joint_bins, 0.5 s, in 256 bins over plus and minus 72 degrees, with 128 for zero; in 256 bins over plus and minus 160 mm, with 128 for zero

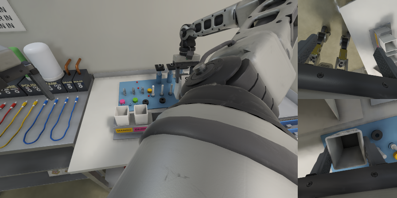R joints 42 113 -74 89 -62 77 -155, 173 -587 168, -17 24 -96, 82 58 0, 55. L joints 116 0 -98 80 -62 87 -102, 396 -78 335, 0 0 -100, 0 -100 0, 110. Torso joints 466. Base. Head -61 46. Camera 80 -71 541, 34 -61 -72, -87 -49 0

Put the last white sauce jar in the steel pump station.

129 134 157 148 130 142 155 105 128 128 128 128 128 128 128 255 128 128 128 128 128 128
